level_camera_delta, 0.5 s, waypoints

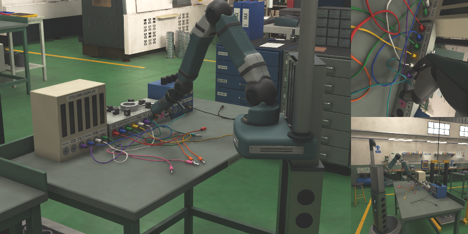R -62 688 2330, 7 70 72, -98 17 -8, 14, tips 18 27 107, 17 68 108, 6 44 74. Base. Camera 767, 0 28 96, 100 0 0

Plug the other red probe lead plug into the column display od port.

R672518560501551518501i500501500m500500500 B500500500
